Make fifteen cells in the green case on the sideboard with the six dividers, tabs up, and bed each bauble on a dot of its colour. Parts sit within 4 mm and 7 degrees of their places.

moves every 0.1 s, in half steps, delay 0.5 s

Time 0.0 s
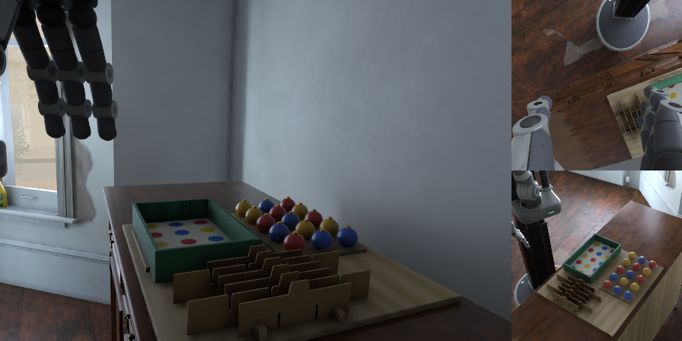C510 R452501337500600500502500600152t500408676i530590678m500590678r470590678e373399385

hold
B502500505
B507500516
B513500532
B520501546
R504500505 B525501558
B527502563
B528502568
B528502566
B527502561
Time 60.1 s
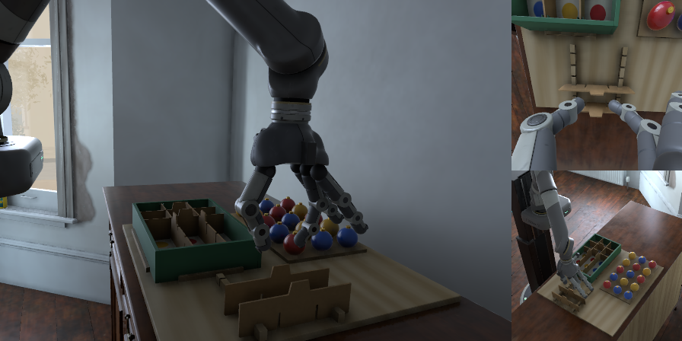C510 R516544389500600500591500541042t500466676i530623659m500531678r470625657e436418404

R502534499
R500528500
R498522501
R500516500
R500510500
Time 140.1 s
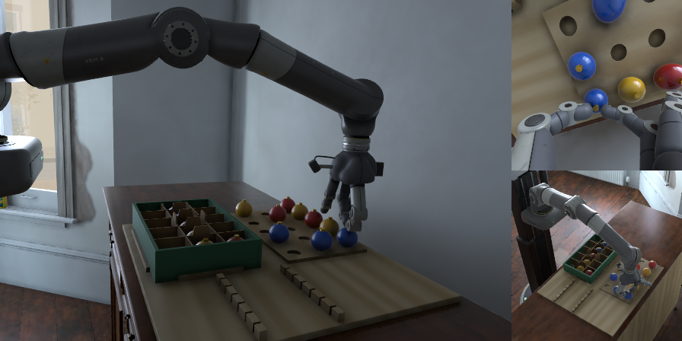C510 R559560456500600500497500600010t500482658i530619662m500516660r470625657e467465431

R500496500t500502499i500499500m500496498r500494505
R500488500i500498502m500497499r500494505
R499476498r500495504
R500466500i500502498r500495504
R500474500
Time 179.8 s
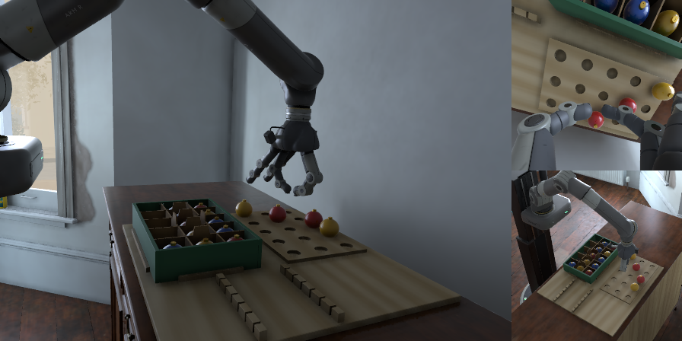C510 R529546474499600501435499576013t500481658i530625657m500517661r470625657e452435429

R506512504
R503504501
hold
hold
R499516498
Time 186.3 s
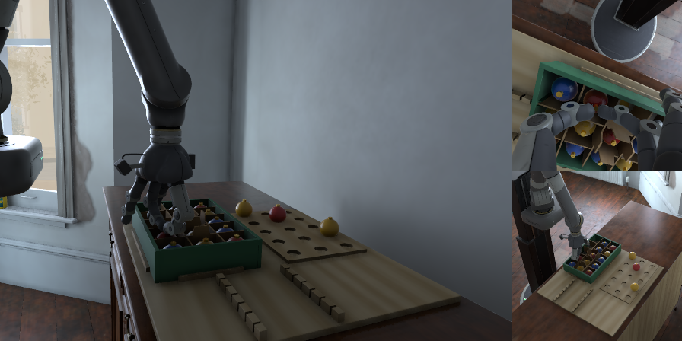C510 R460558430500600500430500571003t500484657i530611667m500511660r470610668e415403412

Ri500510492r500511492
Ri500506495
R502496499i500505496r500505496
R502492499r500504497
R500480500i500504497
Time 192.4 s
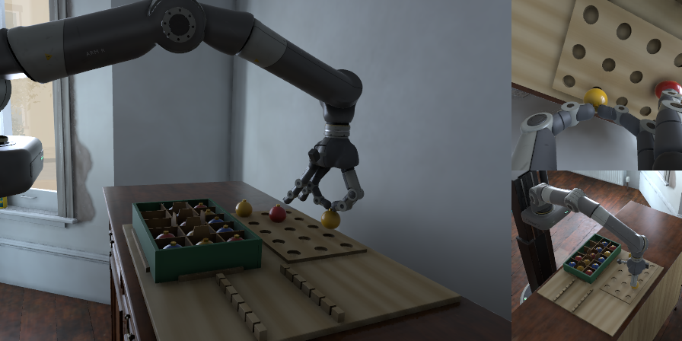C510 R551554472500600500430500571003t500485658i530614666m500511660r470611667e464458435

R420458475
R404474473
R400490473
R398500474
R398500474
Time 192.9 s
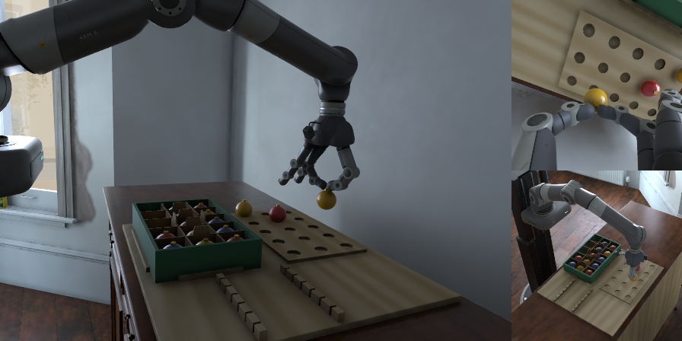C510 R546540470501600500430500571003t500485658i530613666m500511660r470611668e459447433

R397500472
R397500472
R400500473
R400500473
R397500472
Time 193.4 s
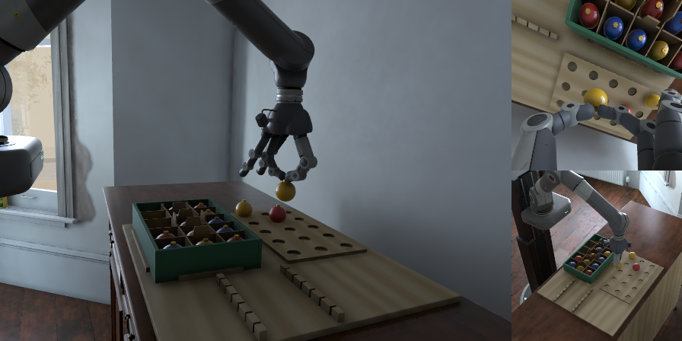C510 R519536463501600500430501571003t500485658i530613666m500511660r470611668e442422424

R397498472
R398498474
R400500473
R401506472
R407516474
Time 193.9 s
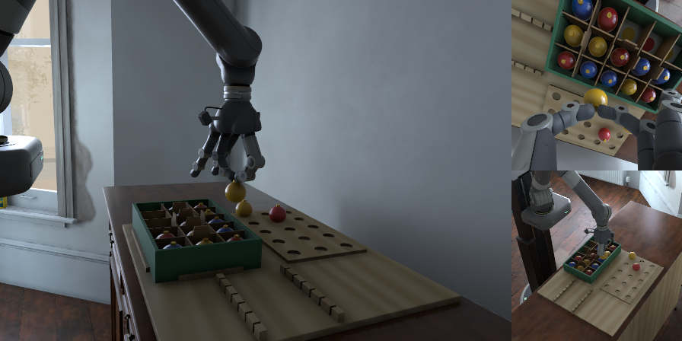C510 R487536454501600500430501572003t500485658i530613666m500511660r470611668e418405418

R431536481
R460558488
R482566494
R495562498
R498550501
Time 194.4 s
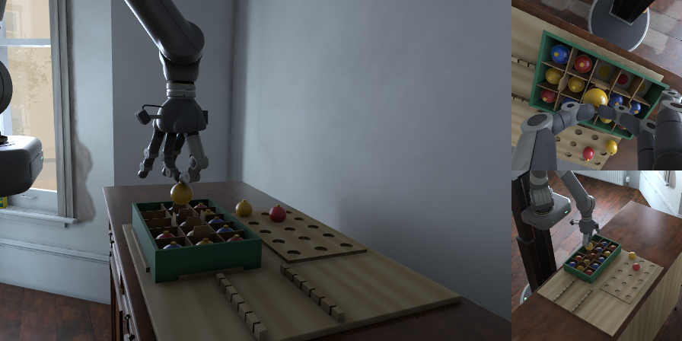C510 R462537447501600500430501571003t500485658i530613666m500511660r470611668e400398418

R500540500
R500528500
R500518500
R500508500
R500502500
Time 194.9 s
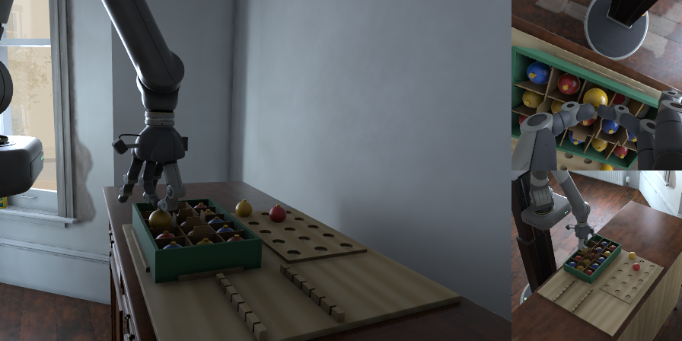C510 R454553445500600500430500572003t500485658i530613666m500511660r470611668e406399418

hold
hold
Ri500502499m500499499
Rt500501500i500501500m500499500
Rt500498500m500501500
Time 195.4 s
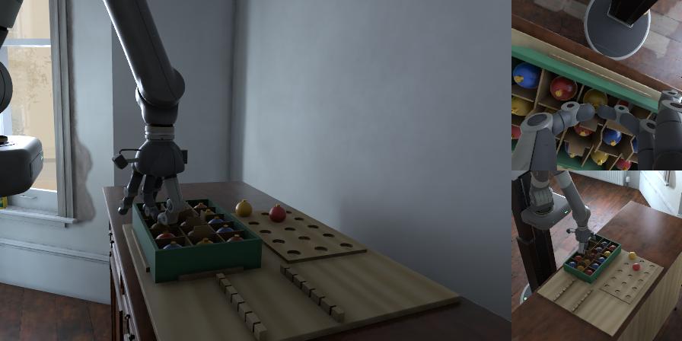C510 R454558445500600500430500571003t500485658i530613666m500511660r470611668e414402419

Rt500497500m500503500
Rt500495500m500505500r500501499
Rt500497500i500506495m500505500r500507495
Rr500510492
Rr500510492
R500498500i500505496r500507494
R500494500i500505496
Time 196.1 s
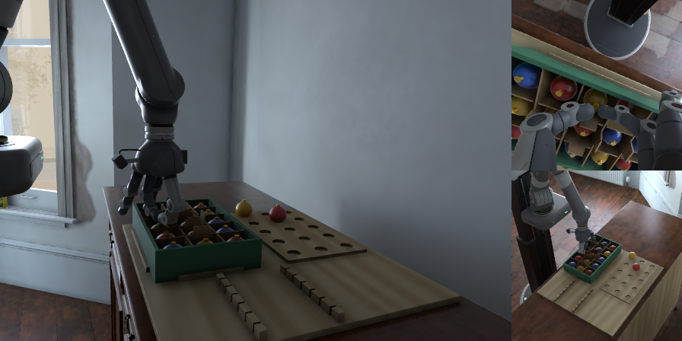C510 R454558445500600500430500571005t500484658i530613667m500512660r470611668e414402419

R500486500i500505496r500503498
R500476500i500505496
R503464503i500505495
R513454510i500505496
R532456524i500505496
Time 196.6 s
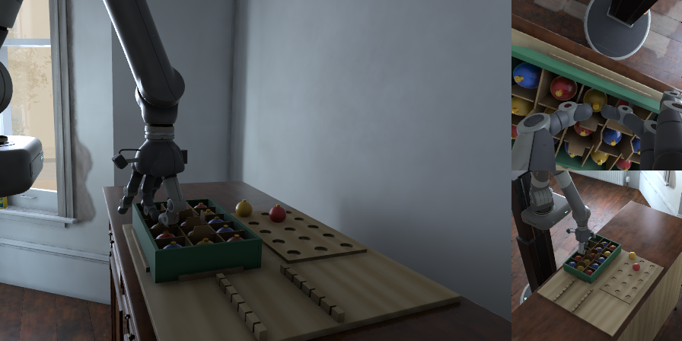C510 R454558445500600500430500571013t500481658i530616665m500517660r470622659e413402419

R555470542501502502500i500503497
R570486553i500503497
R579496558
R579500558503500501500i500501499
R577500559503502501500
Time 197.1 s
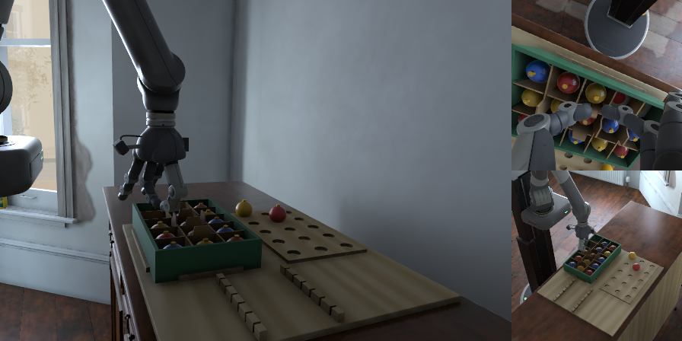C510 R455550446501600500430500571013t500481658i530621661m500517660r470625657e406399419

R577500559
R577500559
R578500561502502499500
R577500559
R578500556
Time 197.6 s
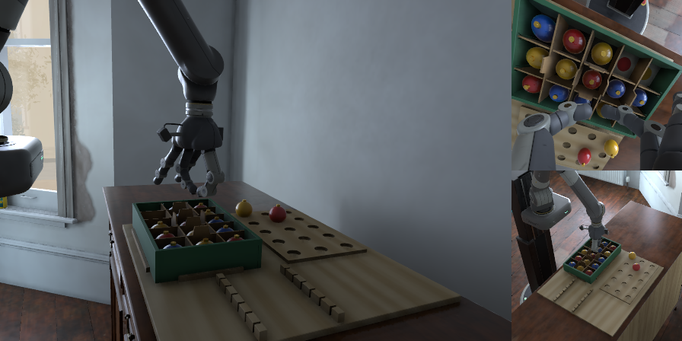C510 R474546460499600501431499572013t500481658i530625657m500517660r470625657e418405421

R577500559502500499500
R574502558502502499500
R573504554502502499500
R563508547
R549514538
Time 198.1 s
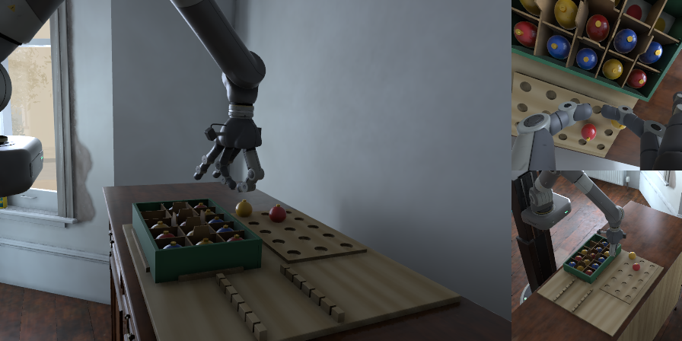C510 R495546477498600502432497573013t500481658i530625657m500517660r470625657e435416428

R534520525
R519522514502502499500
R509516507
hold
R498502501
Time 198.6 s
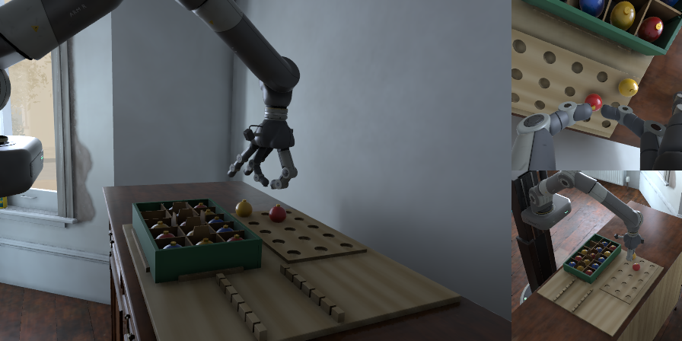C510 R516547492497600502433496574013t500481658i530625657m500517660r470625657e448432438

hold
hold
R500516500
R498532501
R498536501
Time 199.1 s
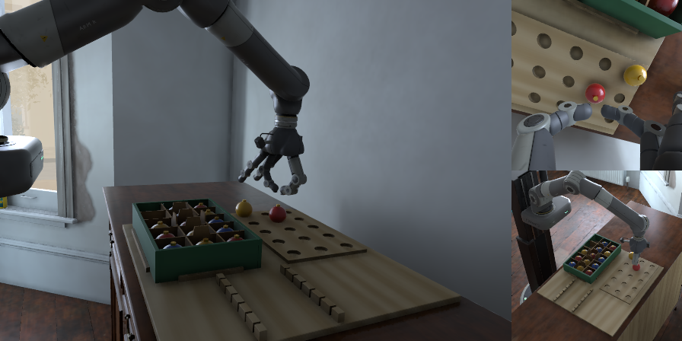C510 R521551496497600503434496575013t500481658i530625657m500517660r470625657e452438441

R500530500
R499522498
R500514500
R500506500
hold
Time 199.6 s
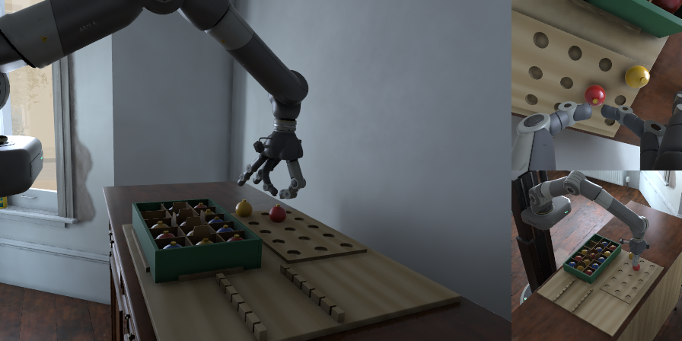C510 R521555496497600503433496575013t500481658i530625657m500517660r470625657e453440441

hold
Rt500504500m500496500
Rt500505500m500495500
Rm500495500
Rt500504500m500495500
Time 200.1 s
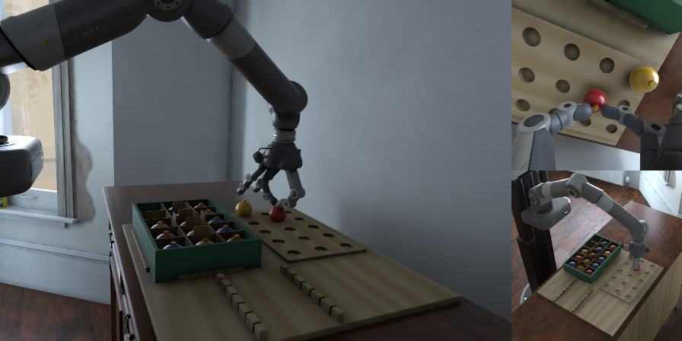C510 R521560496497600503433496575013t500481658i530625657m500517660r470625657e454442442

Rt500503500m500495500
Rt500500499i500499501m500498498
R500500500i500494505m500497498r500496503
R500496500i500493506r500495505
R500488500t500502499i500492506m500497499r500495505
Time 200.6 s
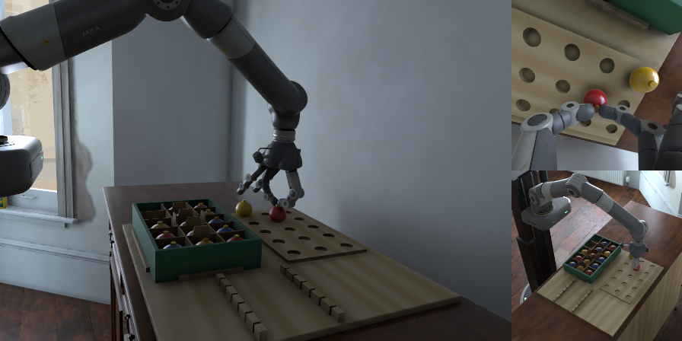C510 R521560496497600503433496575004t500485658i530625657m500512661r470625657e454442442

R500474500i500492506r500493506
R500466500i500493505r500495504
R500476500r500498501
Rr500501499
hold
hold
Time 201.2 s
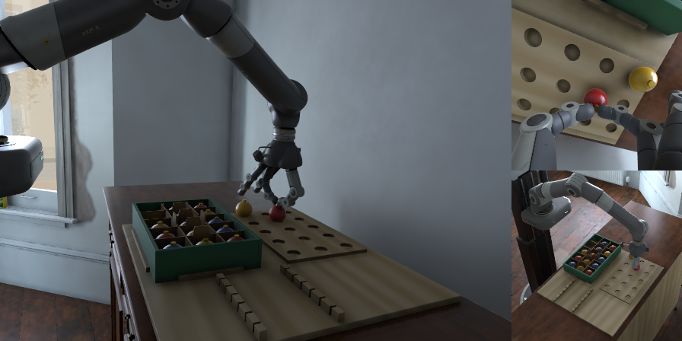C510 R521559496497600503433496575003t500484657i530618662m500511660r470620661e454442442

R497480499
R495458498
R488442492
R475436487
R453440476
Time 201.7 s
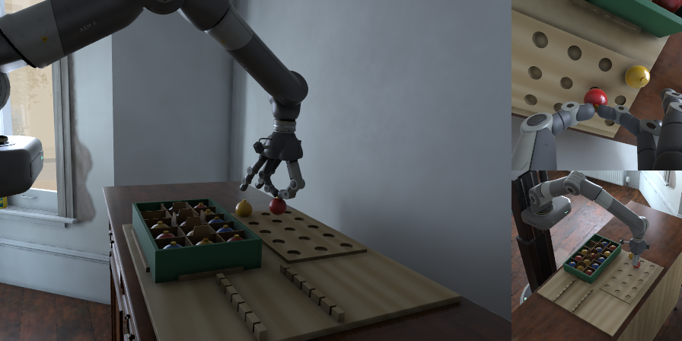C510 R521554496497600503433496575003t500484658i530611667m500511660r470613667e453439441

R431454464
R415474458e445434458
R412490455
R411498453
R410500456
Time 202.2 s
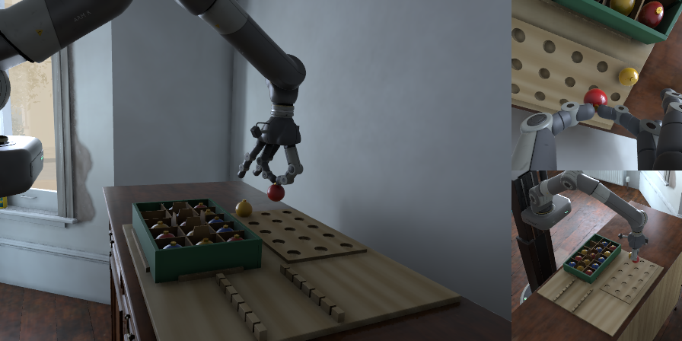C510 R518543495497600503433496574003t500484658i530611667m500511660r470613667e448432439

R409500454
R410500456
R412500455
R412500455
R410500456
